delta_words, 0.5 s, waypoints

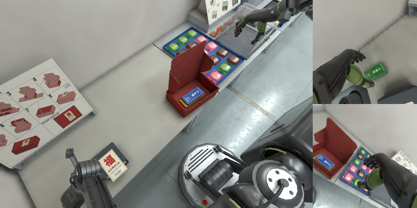R 384 463 584, 1 100 0, -73 0 68, 60, tips 15 9 124, 21 84 125, 4 85 125, -12 85 122, -28 87 109. L -289 716 -3, 0 100 1, 73 -1 69, 83, tips 15 3 124, 21 -95 125, 4 -95 125, -13 -96 122, -27 -93 108. Base. Camera 1597, 0 87 48, 100 0 0

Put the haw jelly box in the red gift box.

R right 0 open 1t500500500i500500500m500500500l500499500 L down 86 near 5 ccw 1 close 1t500500500i500500500m500500500r500500500l499497498 B500500500
